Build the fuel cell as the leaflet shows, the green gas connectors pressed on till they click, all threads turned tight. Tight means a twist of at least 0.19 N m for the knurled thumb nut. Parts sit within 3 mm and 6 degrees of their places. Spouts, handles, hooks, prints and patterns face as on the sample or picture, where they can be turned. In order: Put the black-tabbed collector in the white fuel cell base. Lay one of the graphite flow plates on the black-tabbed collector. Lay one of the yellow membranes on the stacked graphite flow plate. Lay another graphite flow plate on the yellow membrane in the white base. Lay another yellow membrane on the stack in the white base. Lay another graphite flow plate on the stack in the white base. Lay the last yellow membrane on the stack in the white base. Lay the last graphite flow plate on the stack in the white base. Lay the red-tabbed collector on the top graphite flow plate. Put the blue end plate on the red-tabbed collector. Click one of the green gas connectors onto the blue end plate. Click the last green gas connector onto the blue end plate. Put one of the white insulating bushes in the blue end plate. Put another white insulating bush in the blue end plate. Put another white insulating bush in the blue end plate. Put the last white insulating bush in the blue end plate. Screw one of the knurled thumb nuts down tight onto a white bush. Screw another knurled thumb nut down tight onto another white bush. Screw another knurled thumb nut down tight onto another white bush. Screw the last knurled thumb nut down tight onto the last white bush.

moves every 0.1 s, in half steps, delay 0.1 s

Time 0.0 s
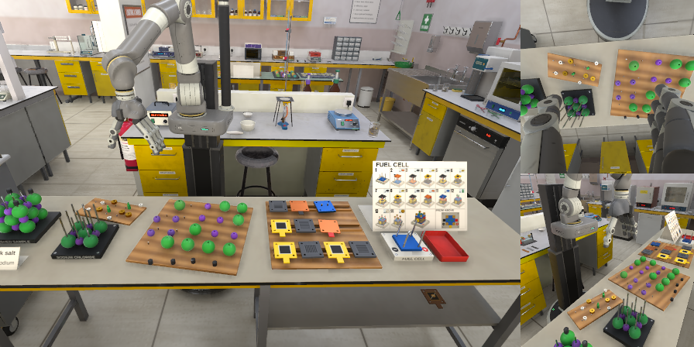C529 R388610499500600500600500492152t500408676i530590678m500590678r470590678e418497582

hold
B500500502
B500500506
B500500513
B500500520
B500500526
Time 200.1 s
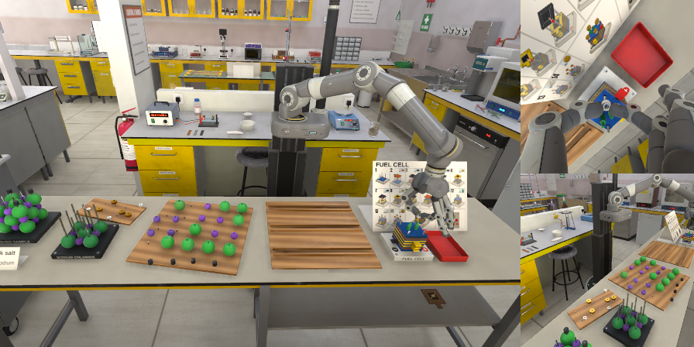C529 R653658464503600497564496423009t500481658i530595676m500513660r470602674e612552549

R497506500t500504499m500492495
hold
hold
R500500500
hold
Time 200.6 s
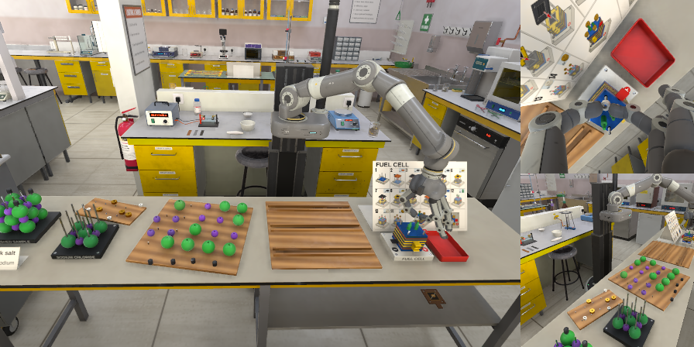C529 R653659464503600496563495423008t500481660i530595676m500512659r470602674e611551549

hold
R500502500502500501500t500506496m500494498
R500502500503500502500
R501502498503500502500
R501502498504500501500
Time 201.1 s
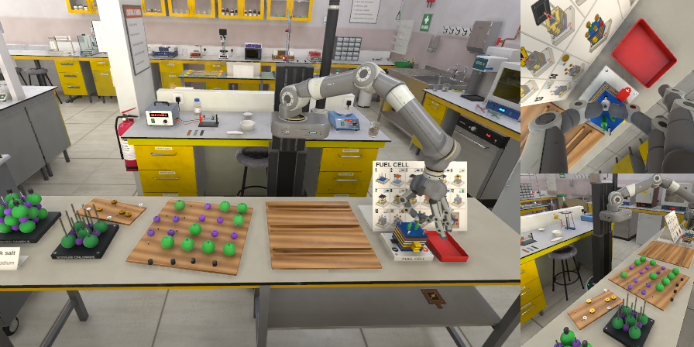C529 R653660464502600498563497423008t500481660i530595676m500512659r470602674e612552548

R500504500504500501500
R498504499
R500508500
R500510500
R500512500
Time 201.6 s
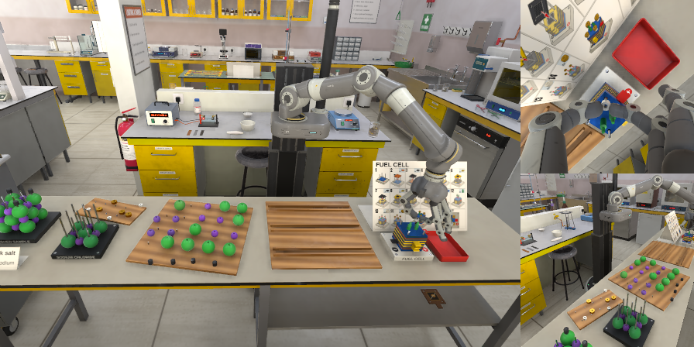C529 R653661464501600500563499423008t500481659i530595676m500513660r470602674e611555547

R500512500
R499514502
R497516500
R498512499
hold
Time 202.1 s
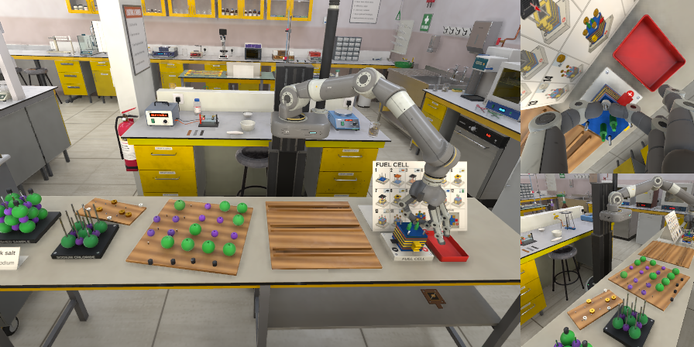C529 R653665464502600500563499423008t500481659i530595676m500513660r470602674e612557546

hold
R500500500t500503498m500495497r500505497
R500496500t500501499m500498499r500502499
R500488500t500499500m500501500r500501500
R500478500t500498500m500502500r500499500
R500460500t500496500m500504500
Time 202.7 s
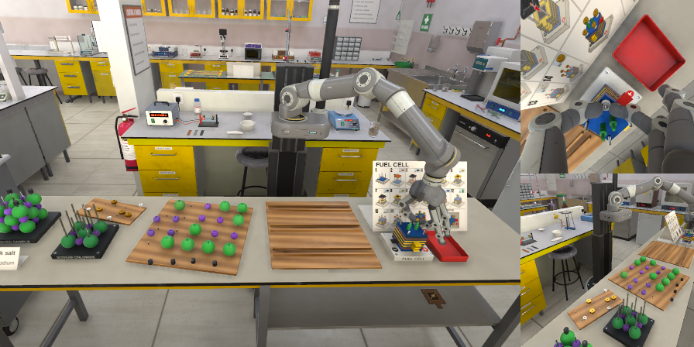C529 R653664464502600500563499423009t500481659i530595676m500513660r470603674e612557546

R500448500500500503500t500491500i500511494m500510500r500509495
R499450502t500494500i500520489r500516490
R500464500i500520488r500516489
R500480500t500499499i500515490r500513490
Ri500512491r500510492
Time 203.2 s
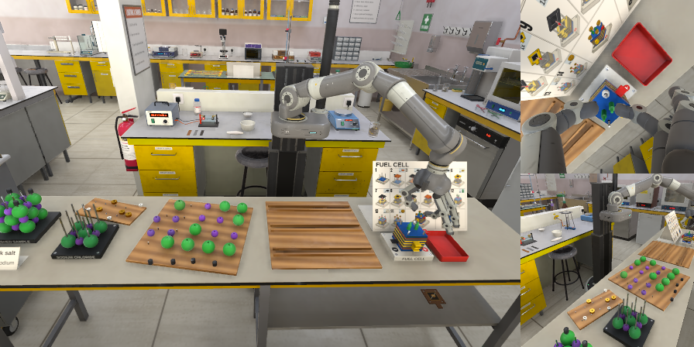C529 R653652464501600500563499423025t500474659i530611667m500523660r470614666e611551548

R500500500
Ri500506495r500504496
hold
Rr500501499 B500500496
Ri500501499r500505496 B500500490
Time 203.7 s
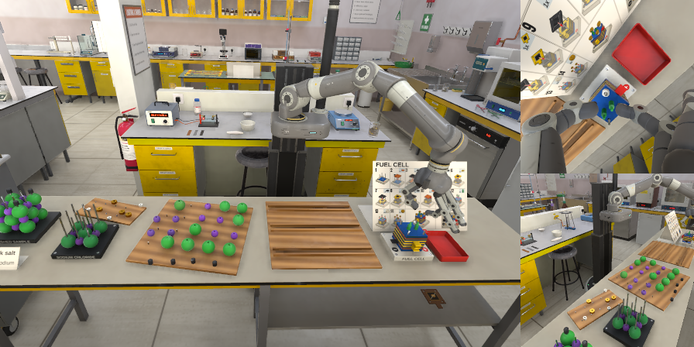C529 R653652464500600500563500423026t500474658i530623658m500523660r470622660e611551548

Rr500505496 B500500483
Rr500503497 B500500476
R497500498 B500500469
B500500463
Rr500503497 B500500457
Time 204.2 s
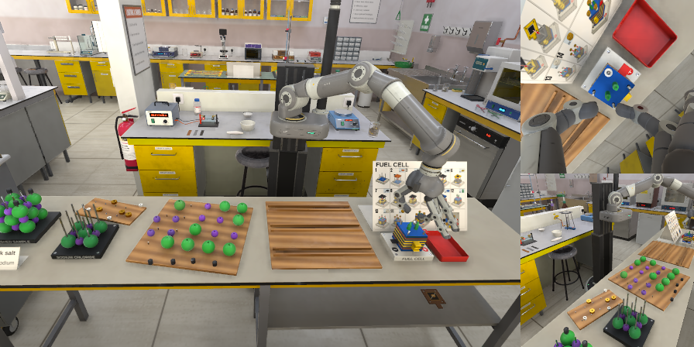C529 R641652457500600500557500418026t500474658i530624657m500523660r470623659e605551543

B500500451
R497500500 B500500446
B500500441
B500500436
B500500432
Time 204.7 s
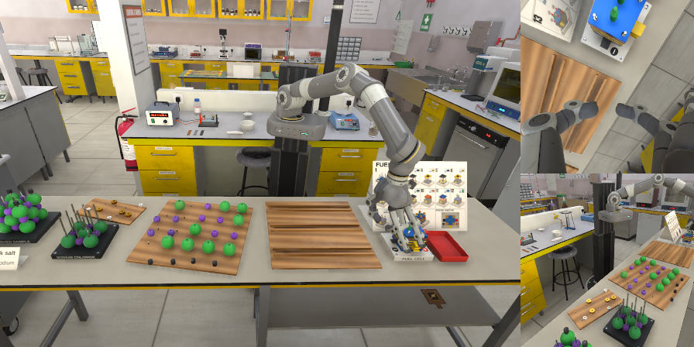C529 R605652441500600500540500408026t500474658i530624657m500523660r470622659e587551534

B500500428
B500500425
R497498500 B500500423
B500500421
B500500419
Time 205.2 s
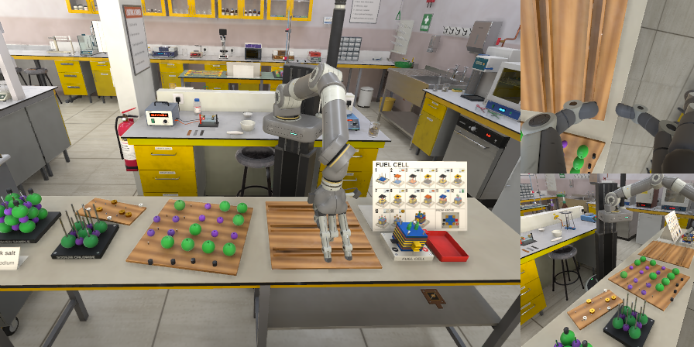C529 R551652432500600500513500401026t500474658i530624657m500523660r470622659e560551526

B500500418
B500500418
B500500418
B500500419
B500500420
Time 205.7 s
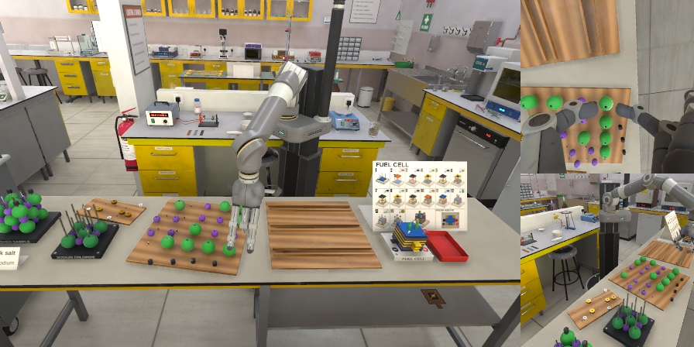C529 R490652441500600500481500402026t500474658i530624657m500523660r470622659e528551527

B500500423
B500500426
B500500429
B500500432
B500500437
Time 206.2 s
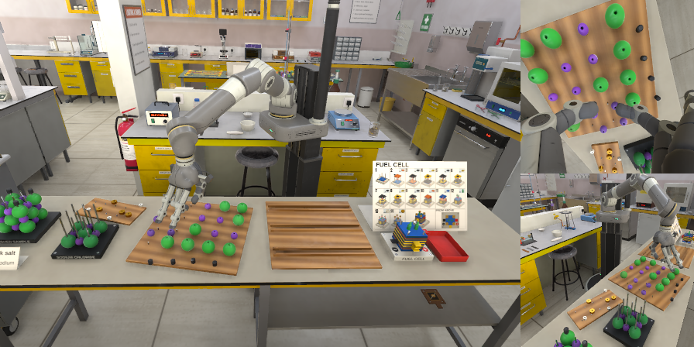C529 R439652466500600500453500412026t500474658i530624657m500523660r470622659e499551537

B500500442
R503500500 B500500447
B500500452
R501500498 B500500458
B500500464
